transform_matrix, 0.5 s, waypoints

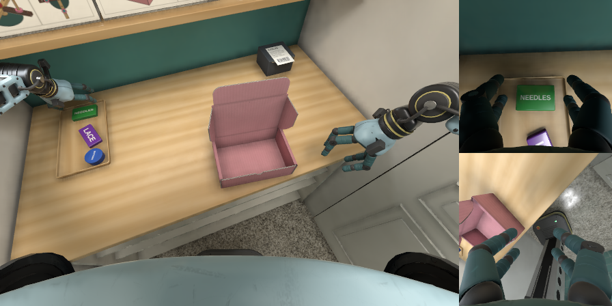R 386 -291 117, 3 37 -93, -49 -81 -34, 54, tips 19 -35 131, 19 35 131, -19 35 131, -19 -35 131. L 643 545 69, 52 17 -84, 31 -95 0, 96, tips 19 56 131, 19 -56 132, -19 -56 131, -19 56 131. Base. Head 0 60. Camera 121 0 585, 50 0 -86, 0 -100 0
right matrix: 0.873 -0.487 0.035 0.386 -0.464 -0.807 0.366 -0.291 -0.150 -0.335 -0.930 0.117; gripper: 0.054; thumb: 0.019 -0.035 0.131; index: 0.019 0.035 0.131; middle: -0.019 0.035 0.131; ring: -0.019 -0.035 0.131
left matrix: 0.796 0.307 0.522 0.643 0.258 -0.952 0.167 0.545 0.548 0.002 -0.837 0.069; gripper: 0.096; thumb: 0.019 0.056 0.131; index: 0.019 -0.056 0.132; middle: -0.019 -0.056 0.131; ring: -0.019 0.056 0.131
base: 0.000 0.000 0.000
head: -0.001 1.040

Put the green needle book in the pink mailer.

right matrix: 0.873 -0.486 0.035 0.386 -0.464 -0.806 0.367 -0.291 -0.150 -0.336 -0.930 0.117; thumb: 0.018 -0.035 0.131
left matrix: 0.796 0.307 0.522 0.644 0.258 -0.952 0.167 0.543 0.547 0.002 -0.837 0.030; index: 0.019 -0.057 0.131
